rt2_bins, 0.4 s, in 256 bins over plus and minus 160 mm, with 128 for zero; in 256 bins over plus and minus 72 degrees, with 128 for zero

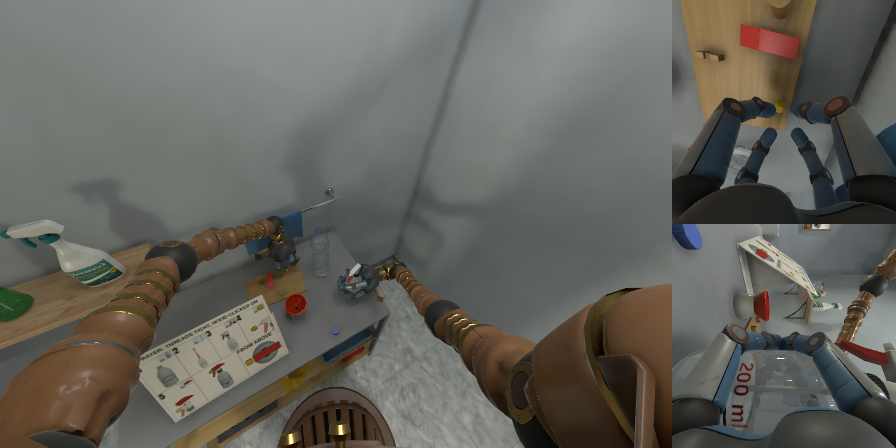R 580 -96 132, -15 99 1, 70 9 71, 4, tips 0 -18 174, 5 -4 173, -5 5 173, -19 2 171. L 775 152 70, 1 0 -100, 33 94 0, 40, tips 0 30 179, 29 0 179, 0 -29 179, -29 0 178. Base. Camera 118 -12 1039, 67 -9 -74, -14 -99 0

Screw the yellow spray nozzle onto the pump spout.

0 128 128 128 128 128 128 255 128 128 128 128 128 128 128 128 128 128 128 128 128 128 128 128 128 128 203 128 128 128 128 128 128 128 128 128 128 128 128 128 128 128
